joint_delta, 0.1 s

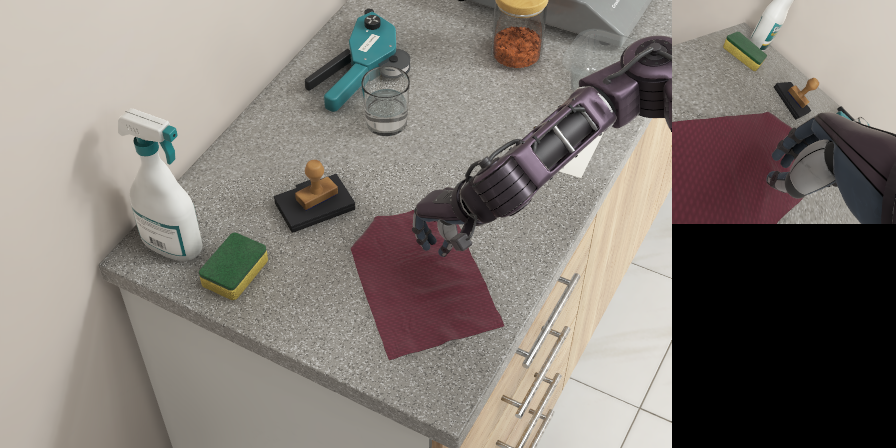R joints 71 83 -82 109 46 -78 90, 442 -449 984, 0 0 -100, 56 -83 0, 12, tips 13 27 105, 20 51 105, 5 51 105, -8 34 55, -18 33 50. Torso joints 717. Camera 757 489 2144, -12 -66 -75, -97 24 -5

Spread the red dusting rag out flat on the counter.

R498508502498503498505501t500501500i501501500m500500500r500500500l500500500
